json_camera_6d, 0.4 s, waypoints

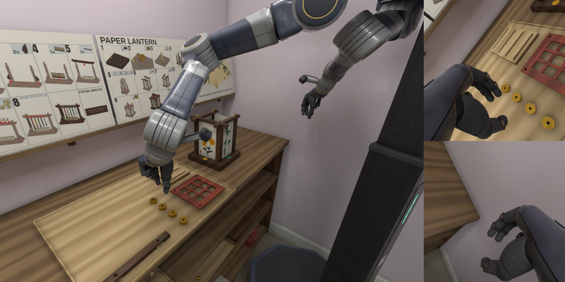R 449 -126 983, -3 91 42, 3 -42 91, 34, tips 15 23 125, 24 71 126, 6 71 125, -10 40 67, -21 39 60. L -136 121 586, -3 91 42, 48 38 -79, 30, tips 15 -24 125, 24 -69 125, 6 -70 126, -10 -40 66, -21 -39 59. Base. Camera 498, 3 -91 -41
{"right": {"position": [0.449, -0.126, 0.983], "rotation": [-0.999, -0.037, 0.018, 0.032, -0.416, 0.909], "gripper": 0.034, "thumb": [0.015, 0.023, 0.125], "index": [0.024, 0.071, 0.126], "middle": [0.006, 0.071, 0.125], "ring": [-0.010, 0.040, 0.067], "little": [-0.021, 0.039, 0.060]}, "left": {"position": [-0.136, 0.121, 0.586], "rotation": [0.875, -0.183, 0.448, 0.483, 0.383, -0.787], "gripper": 0.030, "thumb": [0.015, -0.024, 0.125], "index": [0.024, -0.069, 0.125], "middle": [0.006, -0.070, 0.126], "ring": [-0.010, -0.040, 0.066], "little": [-0.021, -0.039, 0.059]}, "base": [0.000, 0.000, 0.000]}

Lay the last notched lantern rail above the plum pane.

{"right": {"position": [0.449, -0.126, 0.983], "rotation": [-0.999, -0.038, 0.018, 0.032, -0.416, 0.909], "gripper": 0.034, "thumb": [0.015, 0.023, 0.125], "index": [0.024, 0.071, 0.126], "middle": [0.006, 0.071, 0.125], "ring": [-0.010, 0.041, 0.066], "little": [-0.021, 0.039, 0.060]}, "left": {"position": [-0.180, 0.246, 0.501], "rotation": [0.613, -0.312, 0.726, 0.790, 0.273, -0.549], "gripper": 0.030, "thumb": [0.015, -0.025, 0.125], "index": [0.024, -0.069, 0.125], "middle": [0.006, -0.070, 0.126], "ring": [-0.010, -0.040, 0.066], "little": [-0.021, -0.039, 0.058]}, "base": [0.000, 0.000, -0.001]}
